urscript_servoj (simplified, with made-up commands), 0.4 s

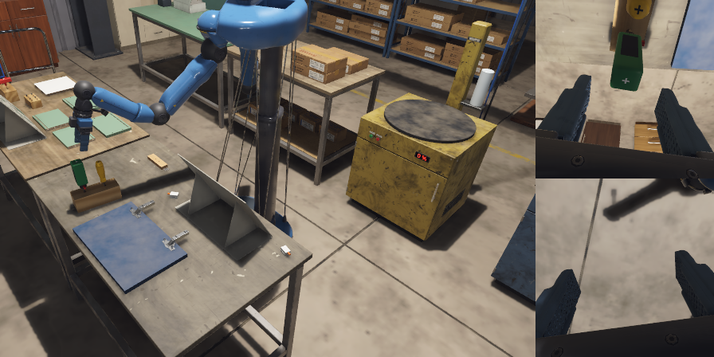R joints 74 4 100 0 -104 -74, 185 -581 38, 0 0 -100, 0 100 0, 94. L joints 53 44 84 0 -113 2, 451 699 297, 16 21 -97, -81 58 -1, 64. Torso joints 768. Base. Camera -661 1799 1166, 23 -78 -59, -95 -31 4
right: servoj([1.2910, 0.0711, 1.7392, -0.0003, -1.8104, -1.2908])
right: rq_move(0)
left: servoj([0.9168, 0.7669, 1.4660, -0.0011, -1.9685, 0.0317])
left: rq_move(80)
set_torso([0.768])
set_base([0.000, 0.000, 0.0000])

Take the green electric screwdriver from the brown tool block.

right: servoj([1.2922, 0.0719, 1.7368, 0.0003, -1.8094, -1.2919])
left: servoj([0.9213, 0.8636, 1.1663, -0.0026, -1.9918, 0.0257])
set_base([0.000, 0.000, -0.0002])
